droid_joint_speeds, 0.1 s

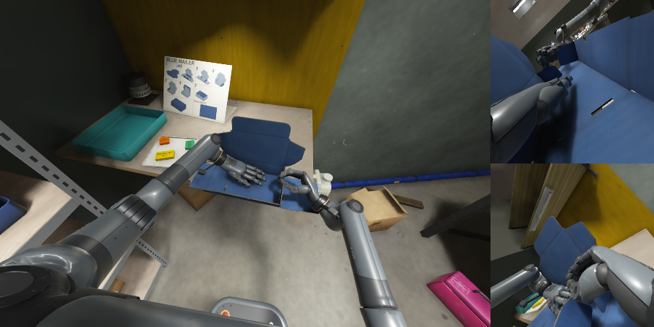R joints -3 13 -4 98 111 -48 -22, 530 -65 937, 6 100 -8, 93 -3 36, 0, tips 18 46 118, 24 57 122, 6 60 122, -14 67 122. L joints 37 25 -27 65 87 -77 -81, 582 94 817, 0 -23 -97, 10 97 -23, 28, tips 58 -103 74, 33 -142 96, 6 -153 101, -22 -144 97. Torso joints 705. Base. Head 8 48. Camera 123 11 1459, 67 9 -74, 14 -99 0

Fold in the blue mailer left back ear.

[0.06, 0.04, -0.01, -0.14, 0.23, -0.04, -0.32, 0.94, -0.007, -0.116, 0.030, 0.005, 0.082, 0.020, 0.000, 0.063, 0.015, -0.008, 0.067, 0.001, 0.00, 0.00, 0.00, 0.01, 0.00, 0.00, 0.01, 0.86, 0.000, 0.000, 0.000, 0.000, 0.000, 0.000, 0.000, 0.000, 0.000, 0.000, 0.000, 0.000, -0.004, 0.000, 0.000, 0.00, 0.00, 0.00]
